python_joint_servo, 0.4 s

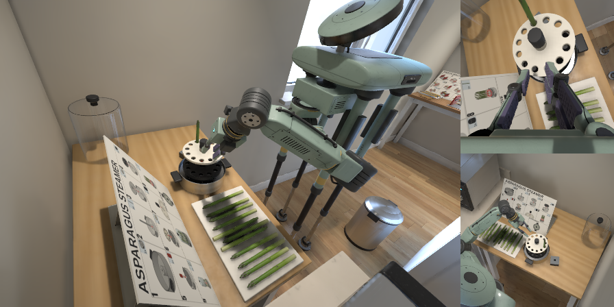R joints -73 96 62 99 -126 -91 -107, 682 64 1037, 11 -56 -82, -92 25 -30, 26. Torso joints 605. Base. Camera 925 543 1423, -45 -67 -59, -87 47 12
arm.servo_j([-1.275, 1.668, 1.086, 1.733, -2.200, -1.594, -1.862])
arm.gripper.move(0.026)
torso.move(0.605)
base.move(0.000, 0.000, 0.000)

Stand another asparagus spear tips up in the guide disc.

arm.servo_j([-1.178, 1.686, 1.087, 1.687, -2.044, -1.769, -1.071])
